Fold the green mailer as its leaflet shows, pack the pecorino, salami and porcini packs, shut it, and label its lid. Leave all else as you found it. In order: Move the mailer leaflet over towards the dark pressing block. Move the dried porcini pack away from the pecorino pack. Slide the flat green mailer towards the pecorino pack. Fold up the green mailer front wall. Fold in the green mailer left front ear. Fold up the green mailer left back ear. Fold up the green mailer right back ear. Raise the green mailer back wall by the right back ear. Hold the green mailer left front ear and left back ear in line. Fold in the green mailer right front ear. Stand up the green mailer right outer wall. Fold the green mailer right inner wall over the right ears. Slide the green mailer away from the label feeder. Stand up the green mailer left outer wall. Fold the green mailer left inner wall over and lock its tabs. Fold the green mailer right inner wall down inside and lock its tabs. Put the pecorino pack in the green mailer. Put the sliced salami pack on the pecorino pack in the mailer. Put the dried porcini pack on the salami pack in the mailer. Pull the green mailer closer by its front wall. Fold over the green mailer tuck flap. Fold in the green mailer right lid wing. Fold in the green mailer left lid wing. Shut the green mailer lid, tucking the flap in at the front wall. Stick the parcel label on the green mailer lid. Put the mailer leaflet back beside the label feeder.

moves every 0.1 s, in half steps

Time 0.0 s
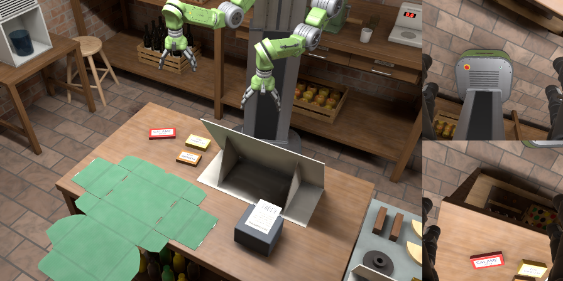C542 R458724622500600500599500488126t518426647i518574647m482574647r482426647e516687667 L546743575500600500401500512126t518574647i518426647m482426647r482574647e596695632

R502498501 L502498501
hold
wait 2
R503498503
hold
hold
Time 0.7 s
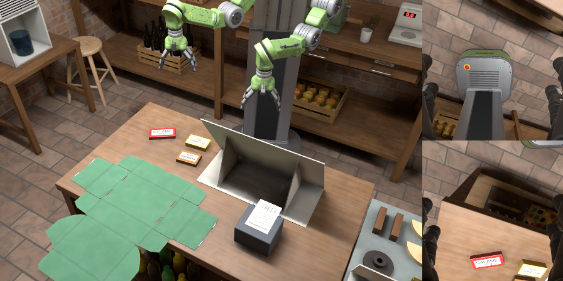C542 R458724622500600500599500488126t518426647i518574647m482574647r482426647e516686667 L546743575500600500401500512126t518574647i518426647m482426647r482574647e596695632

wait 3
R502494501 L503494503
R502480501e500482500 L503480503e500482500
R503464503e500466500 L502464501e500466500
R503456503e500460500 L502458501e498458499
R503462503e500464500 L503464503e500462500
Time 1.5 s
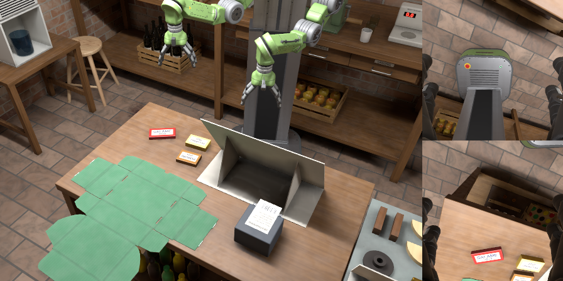C542 R458718622500600500599500488126t518426647i518574647m482574647r482426647e516680667 L546736575500600500401500512126t518574647i518426647m482426647r482574647e596689632

R502476501e500476500 L503478503e500476500
hold
R502500501
hold
hold
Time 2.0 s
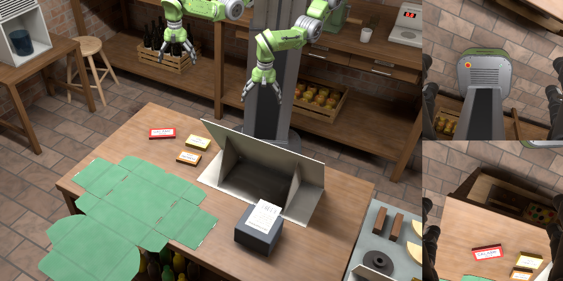C542 R458716622500600500599500488126t518426647i518574647m482574647r482426647e516677667 L546734575500600500401500512126t518574647i518426647m482426647r482574647e596686632

hold
L504498501
L508500497496498499500
L516504487491498495500
L528506478488496491500
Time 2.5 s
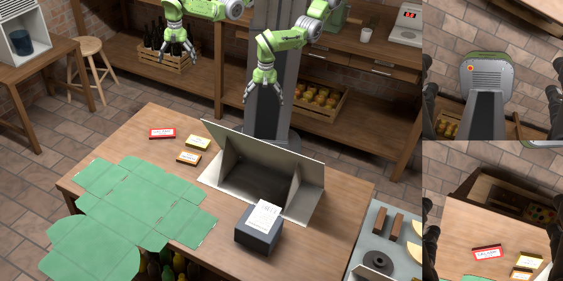C542 R458715622500600500599500488126t518426647i518574647m482574647r482426647e516677667 L548735573503600496401503511126t518574647i518426647m482426647r482574647e596687632

L539506470483492487500
L549506461477492482500
L561502453472492478500
L570498446469490475500
L581492441464488471500
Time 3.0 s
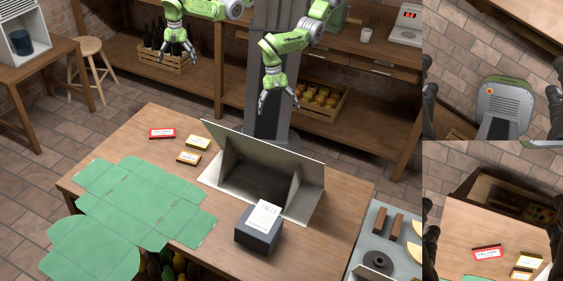C542 R458715622500600500599500488126t518426647i518574647m482574647r482426647e516677667 L564735560522594475403523499126t518574647i518426647m482426647r482574647e599689634

L591482436457490466500
L596468434452492464500
L600452436449492461500
L600434440446494456500
L596418445443498452500
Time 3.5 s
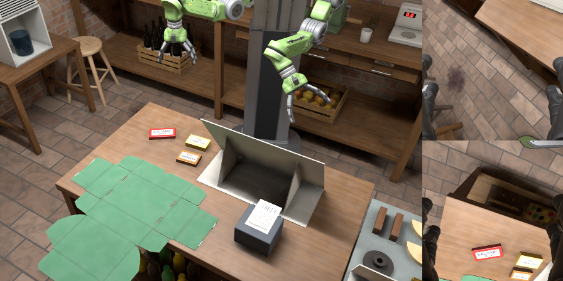C542 R458715622500600500599500488126t518426647i518574647m482574647r482426647e516677667 L591722542554561442417550476126t518574647i518426647m482426647r482574647e603692638

L586400454441502447500
L571386465441506443500
L550376476439512440500
L526370489441518436500
L499372504447522432500
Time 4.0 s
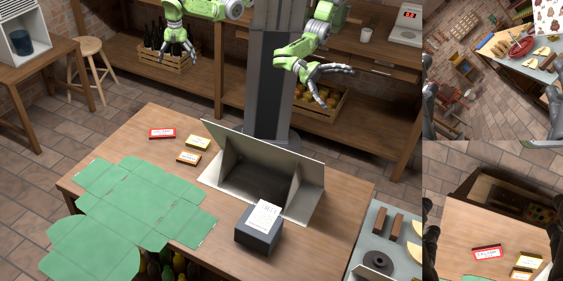C542 R458715622500600500599500488126t518426647i518574647m482574647r482426647e516677667 L604689534561493421445568452126t518574647i518426647m482426647r482574647e610696646

L470378516452526426500
L441396526457532421500
L414424535466536416500
L391456539477536410500
L374494537489534401500
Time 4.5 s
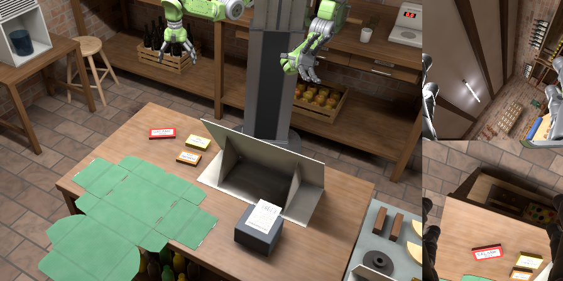C542 R458715622500600500599500488126t518426647i518574647m482574647r482426647e516677667 L581667541508442419486580441126t518574647i518426647m482426647r482574647e617699656

L376534527499528397500
L392566514509516394500
L417582498514504396500
L442588484516496397500
L465584474515492401500
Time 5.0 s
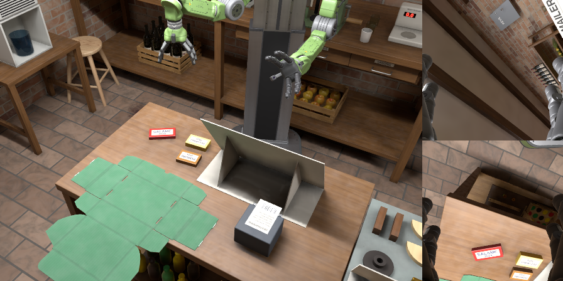C542 R458715622500600500599500488126t518426647i518574647m482574647r482426647e516677667 L557687540457471414555567450126t518574647i518426647m482426647r482574647e621699661

L484578470514490403500
L499570470513492404500
L513562473513494406500
L524556477514496409500
L539548483513500411500
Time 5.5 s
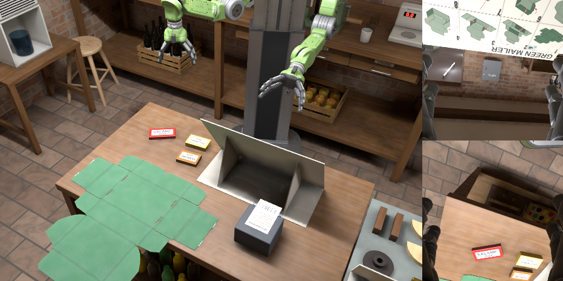C542 R458715622500600500599500488126t518426647i518574647m482574647r482426647e516677667 L559706532459520411591505459126t518574647i518426647m482426647r482574647e619697658

L552538488514502413500
L563528492517502417500
L572516496518502419500
L580506503519504424500e492476477
L585496507522504427500
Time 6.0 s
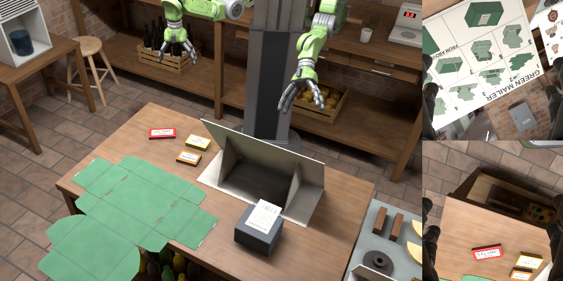C542 R458715622500600500599500488126t518426647i518574647m482574647r482426647e516677667 L578712531485556418570448451126t518574647i518426647m482426647r482574647e617692653

L589488513522504431500
L592482518525504435500
L592474523526504439500
L591468526526504444500
L587464531527502446500
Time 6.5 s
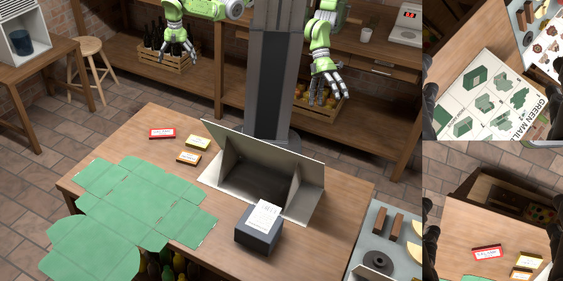C542 R458715622500600500599500488126t518426647i518574647m482574647r482426647e516677667 L603706537518572433532432434126t518574647i518426647m482426647r482574647e616687648

L583460534528502451500
L579458535526502454500
L572456536527502459500
L567456537525500463500
L561458536524500466500
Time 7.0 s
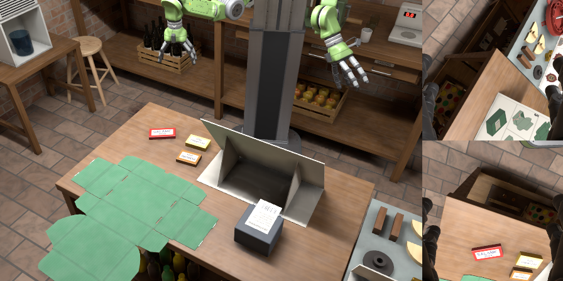C542 R458715622500600500599500488126t518426647i518574647m482574647r482426647e516677667 L623695547545574451505443418126t518574647i518426647m482426647r482574647e616682645

L554460533524500471500
L546462531522500476500
L540466528519498479500
L533472526515498482500
L526476521512500485500
